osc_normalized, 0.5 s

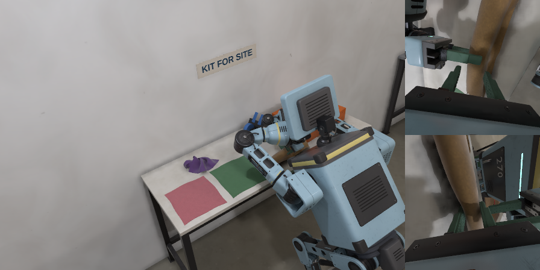R 432 -1 43, -82 0 -58, -58 0 82, 32. L 407 24 83, 56 0 -83, -83 1 -56, 51. Base. Camera -668 1016 1213, 75 -34 -56, -49 -86 -13

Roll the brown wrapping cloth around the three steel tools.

[0.000, 0.000, 0.000, 0.000, 0.000, 0.000, 0.59, 0.060, -0.009, -0.099, -0.001, -0.117, 0.000, 0.13, 0.000, 0.000, 0.000]
